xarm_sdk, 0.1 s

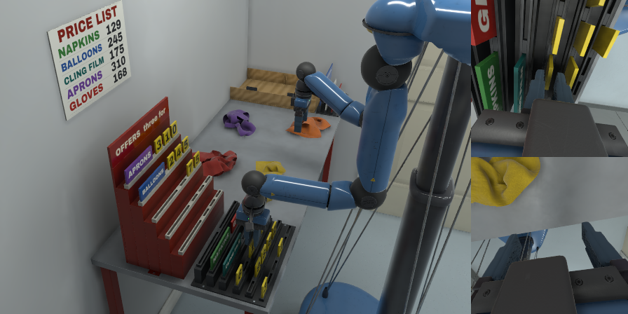R 371 -342 212, 0 0 -100, 0 -100 0, 94. L 377 256 93, 0 0 -100, -100 0 0, 18. Base. Camera 66 1286 1097, 28 -79 -54, -94 -34 1
right.set_servo_cartesian([370.6, -342.0, 212.1, -180.0, -0.1, 0.0])
right.set_gripper_position(850)
left.set_servo_cartesian([376.9, 256.4, 92.9, 179.9, 0.2, -89.9])
left.set_gripper_position(161)
base.move(0.0, 0.0, 0.0)

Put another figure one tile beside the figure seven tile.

right.set_servo_cartesian([370.9, -342.0, 212.0, -180.0, -0.1, 0.0])
left.set_servo_cartesian([377.0, 256.4, 79.7, 179.9, 0.2, -89.9])
base.move(0.1, 0.1, 0.0)
